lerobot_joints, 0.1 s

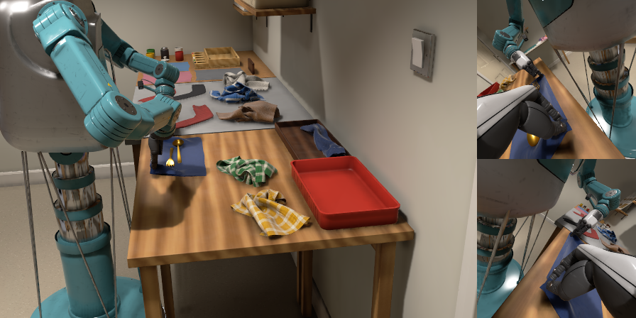R joints 37 55 -72 125 69 -51 -24, 246 -118 30, -17 1 -99, 8 100 0, 0, tips 16 40 123, 19 54 125, 6 45 63. L joints 32 51 -61 118 78 -61 -41, 266 131 30, -17 1 -99, 7 100 0, 0, tips 15 -39 125, 17 -53 126, 7 -45 63. Torso joints 343. Base. Camera 225 -1583 603, 17 92 -37, 98 -19 -3
{"right_j1.pos": 36.7, "right_j2.pos": 54.7, "right_j3.pos": -72.4, "right_j4.pos": 124.9, "right_j5.pos": 68.8, "right_j6.pos": -50.7, "right_j7.pos": -24.3, "right_grip.pos": 0, "right_thumb_x.pos": 16.2, "right_thumb_y.pos": 39.6, "right_thumb_z.pos": 123.3, "right_index_x.pos": 18.9, "right_index_y.pos": 53.7, "right_index_z.pos": 124.7, "right_middle_x.pos": 6.3, "right_middle_y.pos": 44.8, "right_middle_z.pos": 62.9, "left_j1.pos": 32.4, "left_j2.pos": 51.0, "left_j3.pos": -61.5, "left_j4.pos": 118.5, "left_j5.pos": 78.2, "left_j6.pos": -61.3, "left_j7.pos": -41.1, "left_grip.pos": 0, "left_thumb_x.pos": 15.4, "left_thumb_y.pos": -39.1, "left_thumb_z.pos": 124.8, "left_index_x.pos": 16.8, "left_index_y.pos": -53.0, "left_index_z.pos": 126.1, "left_middle_x.pos": 6.6, "left_middle_y.pos": -45.1, "left_middle_z.pos": 63.0, "t1.pos": 342.6, "forward.pos": 0.0, "left.pos": 0.0, "turn_left.pos": 0.0}

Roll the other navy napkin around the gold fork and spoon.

{"right_j1.pos": 36.8, "right_j2.pos": 54.7, "right_j3.pos": -72.4, "right_j4.pos": 124.8, "right_j5.pos": 68.8, "right_j6.pos": -50.8, "right_j7.pos": -24.2, "right_grip.pos": 0, "right_thumb_x.pos": 17.2, "right_thumb_y.pos": 55.3, "right_thumb_z.pos": 117.1, "right_index_x.pos": 19.6, "right_index_y.pos": 37.5, "right_index_z.pos": 117.4, "right_middle_x.pos": 6.3, "right_middle_y.pos": 44.7, "right_middle_z.pos": 63.0, "left_j1.pos": 32.6, "left_j2.pos": 50.6, "left_j3.pos": -61.6, "left_j4.pos": 118.6, "left_j5.pos": 77.8, "left_j6.pos": -61.6, "left_j7.pos": -40.6, "left_grip.pos": 0, "left_thumb_x.pos": 17.0, "left_thumb_y.pos": -60.4, "left_thumb_z.pos": 116.1, "left_index_x.pos": 20.6, "left_index_y.pos": -29.5, "left_index_z.pos": 115.6, "left_middle_x.pos": 6.7, "left_middle_y.pos": -45.2, "left_middle_z.pos": 62.8, "t1.pos": 342.6, "forward.pos": 0.0, "left.pos": -0.1, "turn_left.pos": 0.0}
